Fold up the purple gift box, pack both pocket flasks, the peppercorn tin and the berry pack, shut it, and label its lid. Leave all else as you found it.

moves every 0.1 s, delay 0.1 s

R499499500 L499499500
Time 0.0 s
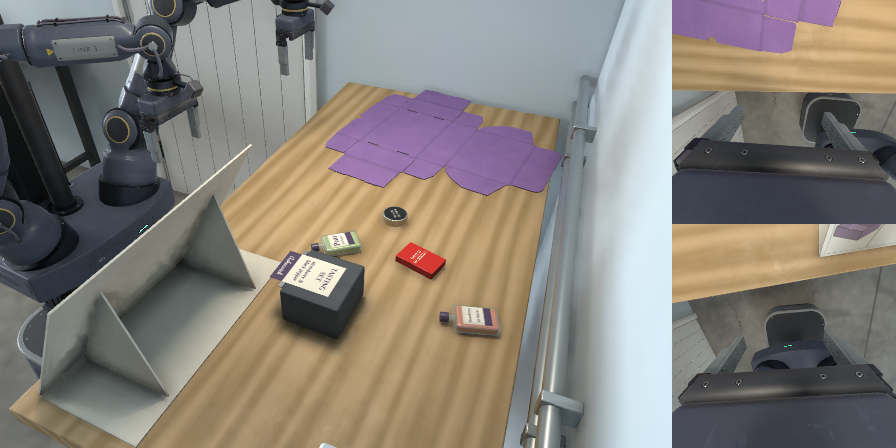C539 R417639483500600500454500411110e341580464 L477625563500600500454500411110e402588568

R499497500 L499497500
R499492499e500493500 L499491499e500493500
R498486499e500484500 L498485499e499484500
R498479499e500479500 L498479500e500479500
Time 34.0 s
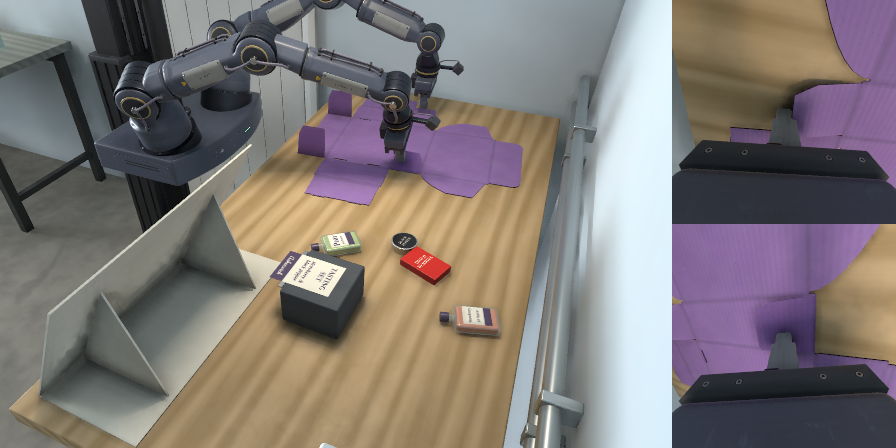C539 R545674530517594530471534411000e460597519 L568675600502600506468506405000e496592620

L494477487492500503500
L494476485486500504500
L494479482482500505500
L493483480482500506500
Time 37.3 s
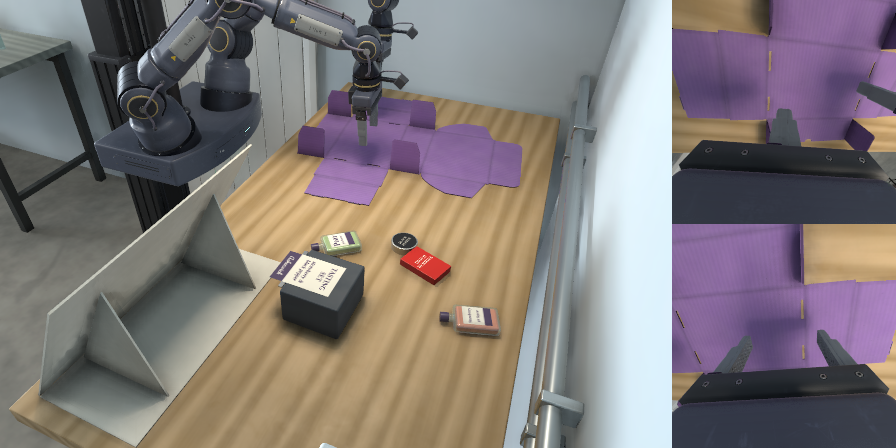C539 R523664537505600500469501405106e448575536 L524648587495599484470484406000e467559636

R498533501 L448498519505501499500
R499522500 L447498518505500499500
R499513500 L450500517505500499500
R499510499 L453510517506500499500
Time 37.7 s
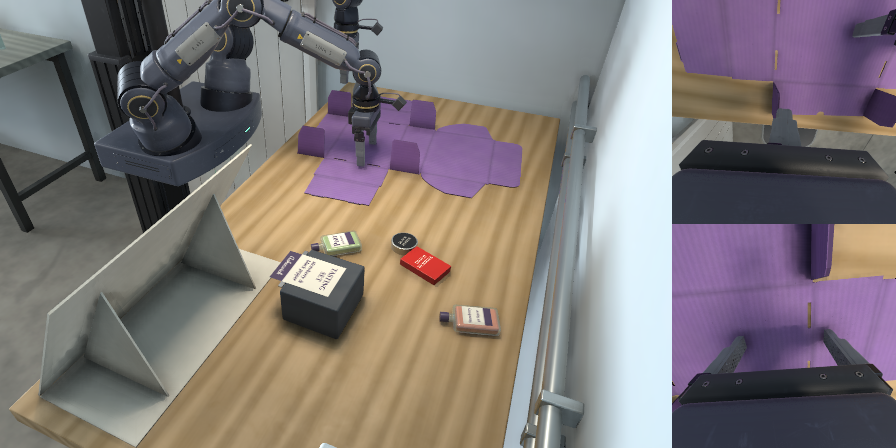C539 R523675537505600498470500405110e451579537 L500649597498600493469492405000e450552644

R499508499 L461522515506500499500
R499511499 L476537509505500499500
R499515499 L493543503504500499500
L505529499503500500500
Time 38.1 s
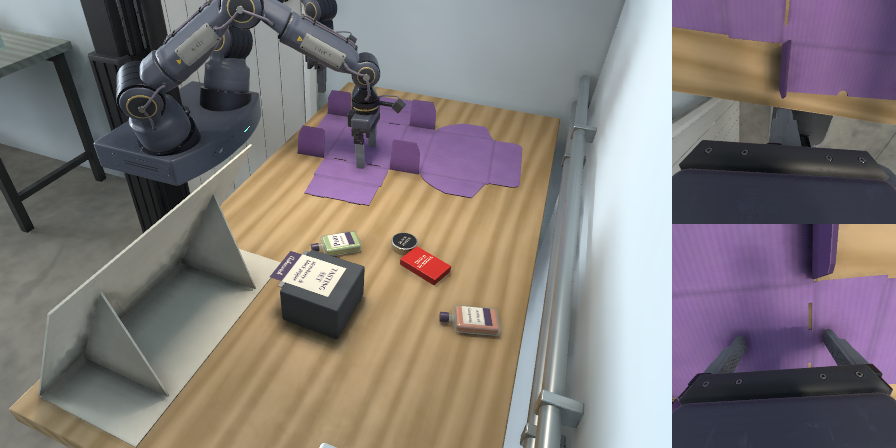C539 R523675537505600498470500405110e451579537 L491663600500600499469499405000e452552642

R499515499 L512507496
L514492495
L513484495
L517481494
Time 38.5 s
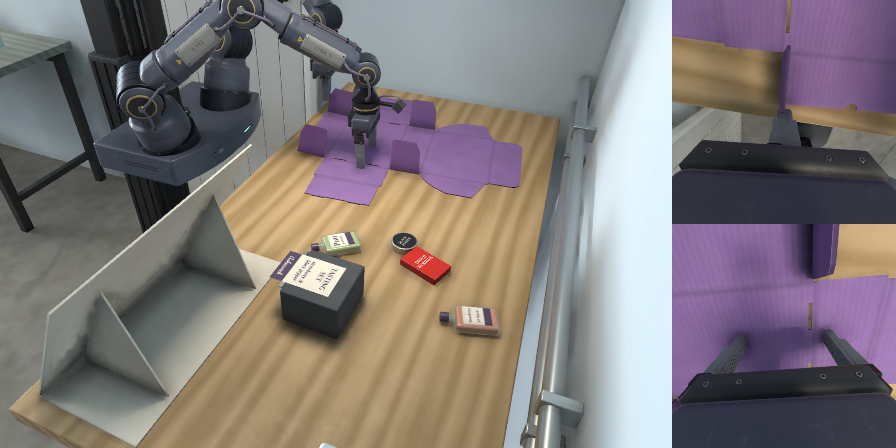C539 R523675537505600498470500405110e451579537 L496662599499600501469500405000e455553640

L521481492
L525483491
L528485490
L530490489
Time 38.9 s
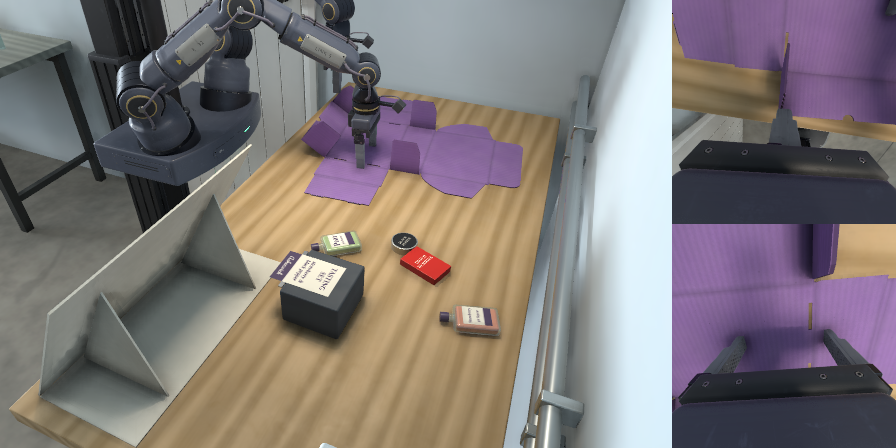C539 R523675537505600498469500405110e451579537 L505655596499600501469500405000e457554638

L531494488
L532499488
R499515499499500499500 L531504488
R499515499498500494500 L529509490
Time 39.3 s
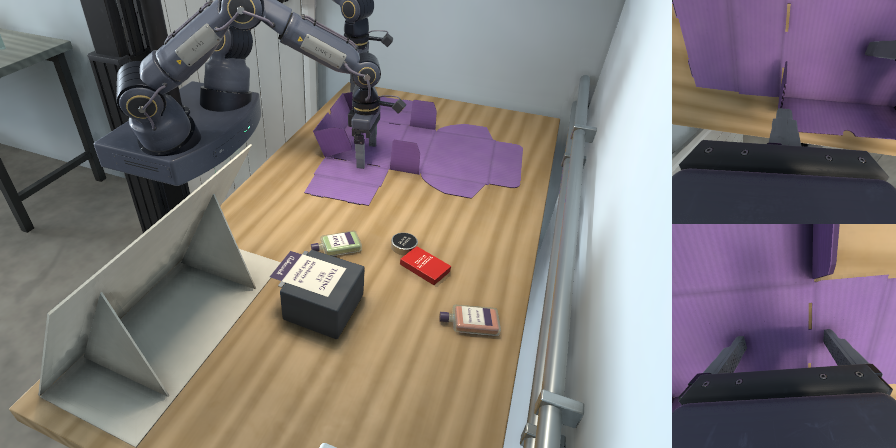C539 R523675537506600498469500405110e451579537 L518654591499600501469500405000e466558633

R499515499496500488500 L525511491
R499514499494500484500 L515507495
R499514499494500483500 L505503497
R499515499494500484500
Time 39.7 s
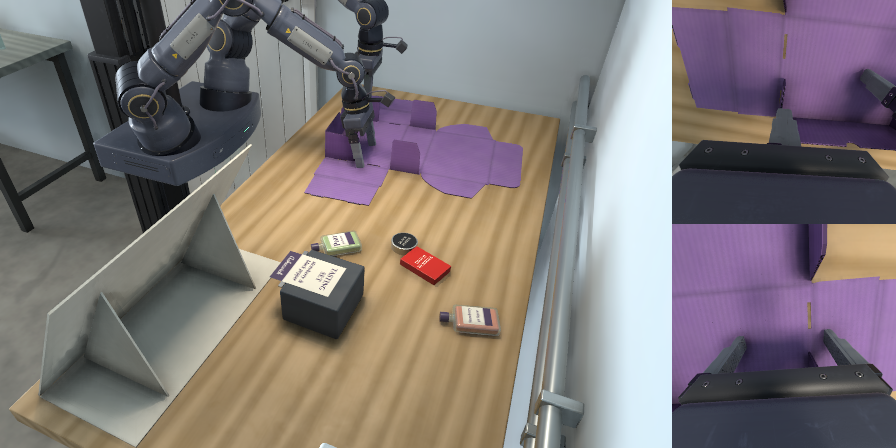C539 R523675537528596491469500405110e445571542 L525657589499600500469500405000e471561629

R498515499495500486500
R499515499497500493500
R498516499
hold
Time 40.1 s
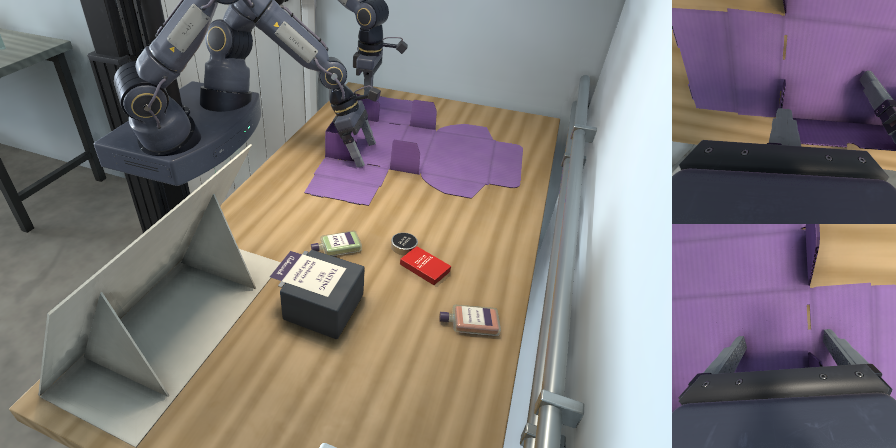C539 R523675537540591487470500405109e441569547 L525657589499600501469500405000e471561629

hold
L501491499
L504482499500500499500
L521482497499500497500
L541487494498500494500
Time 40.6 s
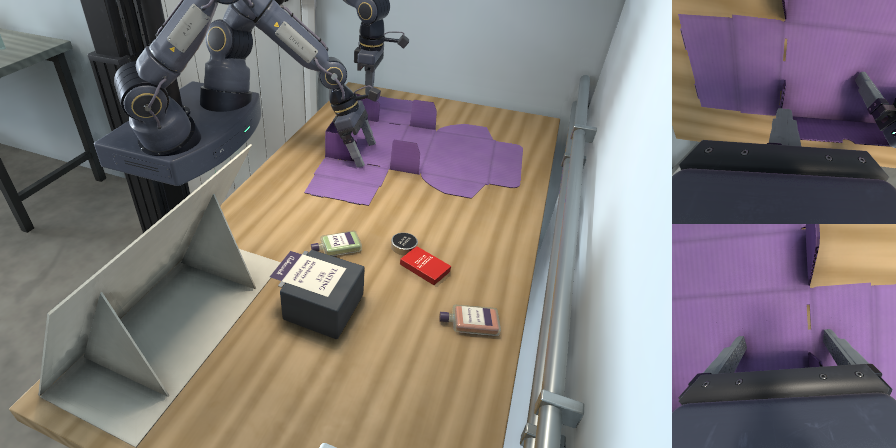C539 R523675537540591487470500405109e441569547 L529652588502600500469500405000e470561629

L549494491498500494500
L550498486498500494500e526522487
L551500484498500493500
L551500484498500493500
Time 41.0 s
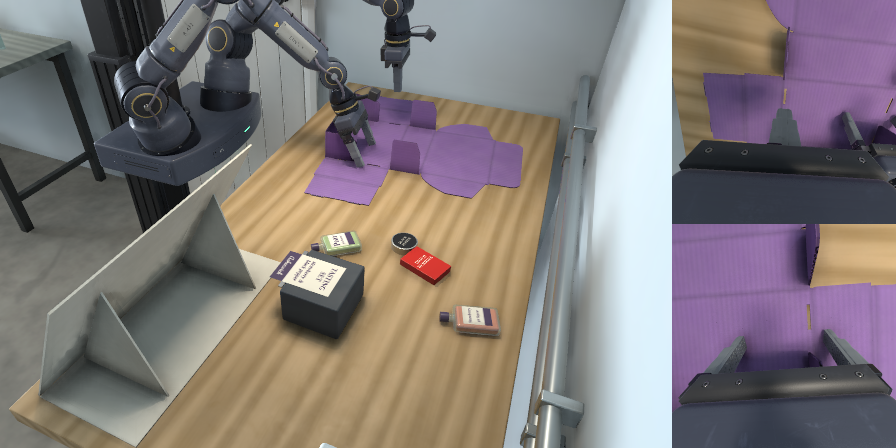C539 R523675537540591487470500405109e441569547 L551650582510599497469500405000e481570624

L552500483498500493500
L549502484498500493500
L547509485498500493500
L541520487498500493500
